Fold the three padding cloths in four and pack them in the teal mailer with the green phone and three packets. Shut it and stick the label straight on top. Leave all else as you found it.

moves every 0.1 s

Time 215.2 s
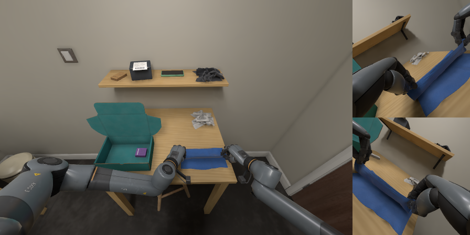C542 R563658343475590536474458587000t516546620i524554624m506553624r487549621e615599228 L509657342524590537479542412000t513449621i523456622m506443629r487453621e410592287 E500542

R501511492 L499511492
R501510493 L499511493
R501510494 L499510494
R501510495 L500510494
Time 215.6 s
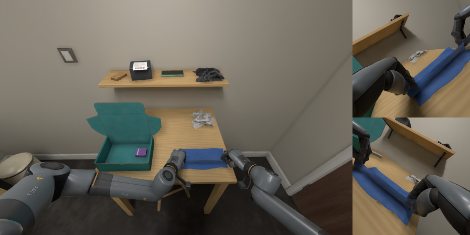C542 R564662340475590536474458587000t516546620i524554624m506553624r487549621e613602224 L510662339524590537479542412000t513449621i523456622m506443629r487453621e411595285 E500542

R501508496 L500508495
R501506497 L499507497e502501500
R500503498
L499501500
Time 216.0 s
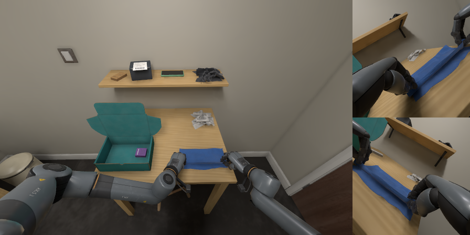C542 R564665339475590536474458587000t516546620i524554624m506553624r487549621e611603223 L510664337524590537479542412000t513449621i523456622m506443629r487453621e411596285 E500542

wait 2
Lt507480490
Rt503509495i499492496m500498498r500505500 Lt506491495i500501499m500511493r499494500
Rt501492501i501505499m500508500r499510500 Lt502511501i501484503m500495497r499483502
Rt501480503i501514500m500515501r498522502 Lt503521503i502478503m500489498r498482501
Rt501477504i501515501m500514501r499517500 Lt500528504i502477503m500488498r499484499
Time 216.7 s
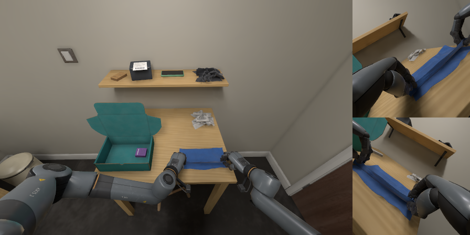C542 R564665339475590536474458587000t517543620i524558624m506558623r487556621e611603223 L509665337524590537479542412000t513450619i523455621m506440627r487442622e411596285 E500542

Rm500510501r499510499 L500499500t502525504i502480503m500490498r499491499
Rt500493500i500504500m500504500 Lt503513501i501491500m500496498r500495499
Rt499499500 Lt503504500
hold
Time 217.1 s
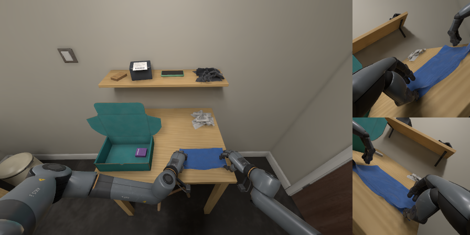C542 R564665339475590536474458587030t517524623i526570624m506570624r485569621e611603223 L509664337523590537479542412029t516476623i526431624m506430625r485430621e411596285 E500542

hold
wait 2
R500500499
R500499499 L500499499
hold
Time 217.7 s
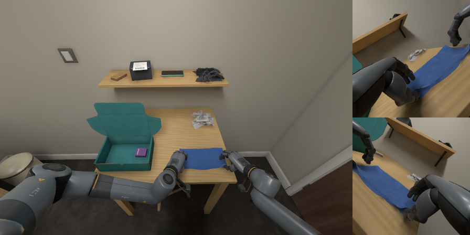C542 R564664339475590536474458587030t516524624i526570624m506570624r485570621e611603223 L509664337524590537479542412030t517476623i526430624m506430625r485430621e411596285 E500542

hold
R500500499
hold
R500499499 L500499498
R500499496 L500499495
